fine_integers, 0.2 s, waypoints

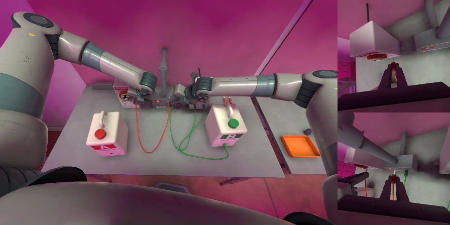R 602 89 146, 23 60 -76, 13 -80 -59, 14. L 570 279 141, 26 44 -86, 16 -90 -41, 14. Base. Camera 128 13 731, 56 10 -82, 17 -99 0
60155,8877,14600,-24729,-586,-3488,1433,57036,27862,14088,-26610,-1346,-3969,1434,0,0,0

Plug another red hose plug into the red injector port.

58934,12918,10074,-23910,-439,-2985,9,56029,30131,9827,-25710,-989,-3350,0,15,-51,-3
